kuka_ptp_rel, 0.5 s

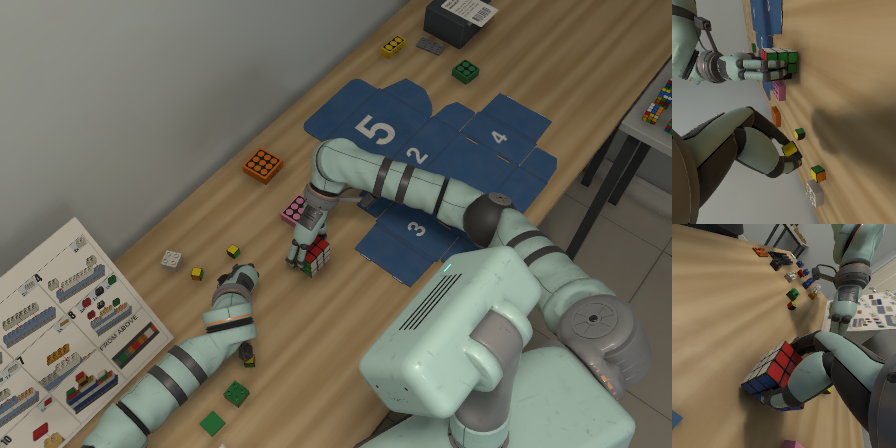R joints 74 26 -47 60 126 -99 -42, 560 -28 40, 0 0 -100, -38 93 0, 50, tips 13 8 105, 20 71 106, 5 71 106. L joints 60 57 -60 117 37 -63 23, 569 137 67, 65 28 -70, -41 91 -2, 7, tips 13 -24 104, 13 -50 105, 5 -37 53. Torso joints 184. Base. Camera -49 247 1185, 47 -26 -84, -49 -87 -1

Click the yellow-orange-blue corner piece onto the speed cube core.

R: PTP_REL {A1 3.00, A2 2.04, A3 0.39, A4 2.73, A5 3.61, A6 -2.87, A7 4.84}
R: GRIP(34.7)
R: SET_thumb({thumb_x 1.3, thumb_y 8.3, thumb_z -6.4})
R: SET_index({index_x -0.5, index_y -8.7, index_z -2.5})
R: SET_middle({middle_x 0.4, middle_y -7.8, middle_z -3.3})
L: PTP_REL {A1 0.02, A2 -0.02, A3 -0.01, A4 -0.06, A5 0.01, A6 0.03, A7 -0.03}
L: GRIP(0.0)
